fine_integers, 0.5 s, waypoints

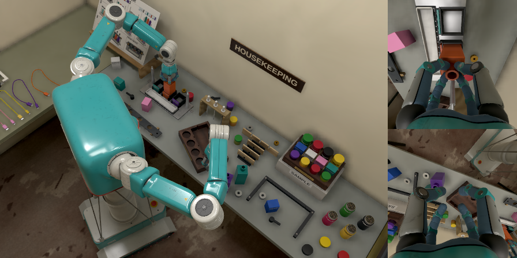R 363 -321 269, -1 -1 -100, 7 100 -1, 35, tips 0 -24 123, 24 0 123, 0 24 123, -24 0 123. L 455 272 135, 0 0 -100, 43 90 0, 15, tips 0 14 123, 15 0 122, 0 -15 123, -15 0 122. Base. Camera -87 -869 1545, 30 47 -83, 88 -48 4
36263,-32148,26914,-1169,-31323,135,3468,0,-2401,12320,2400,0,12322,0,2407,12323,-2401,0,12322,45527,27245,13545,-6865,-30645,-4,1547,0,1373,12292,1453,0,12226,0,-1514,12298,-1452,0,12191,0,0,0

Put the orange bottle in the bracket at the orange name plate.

36280,-32123,26894,-1118,-31333,136,3495,0,-2409,12319,2446,0,12349,0,2446,12349,-2447,0,12349,45530,27241,13496,-6849,-30545,105,2946,0,2116,12333,2137,0,12269,0,-2125,12333,-2117,0,12228,1,-2,7
